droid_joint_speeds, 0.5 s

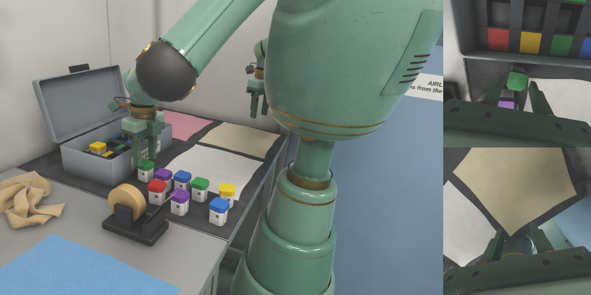R joints 1 4 -39 115 63 -146 99, 263 -69 130, 0 0 -100, 0 -100 0, 49. L joints -2 49 -25 103 71 -93 71, 297 359 66, 0 -1 -100, 28 -96 1, 46. Torso joints 539. Base. Camera -351 743 455, 63 -66 -42, -69 -72 9

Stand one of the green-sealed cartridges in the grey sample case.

[0.00, 0.00, 0.00, 0.00, 0.00, 0.00, 0.00, 0.55, 0.00, -0.06, -0.03, -0.09, -0.10, 0.08, -0.06, 0.58, 0.000, 0.000, 0.000, 0.000]
